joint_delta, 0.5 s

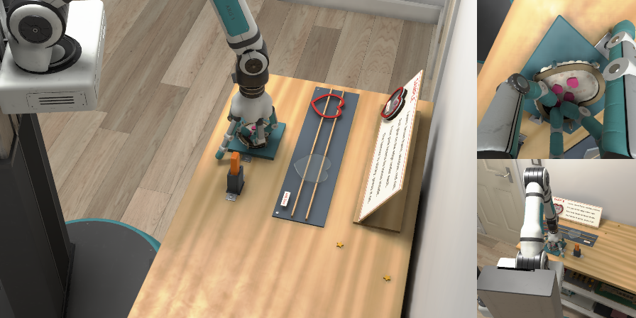R joints -2 44 116 0 20 36, 509 13 15, 0 0 -100, 82 -58 0, 9, tips 0 -13 132, 101 -32 139, 8 10 132, -7 10 132, -98 -32 141. Torso joints 744. Base. Camera 409 -1326 1273, 4 71 -70, 100 -6 -1

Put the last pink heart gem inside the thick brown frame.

R500500500500500500505t500496500i503499498m502503500r498503500l496499498
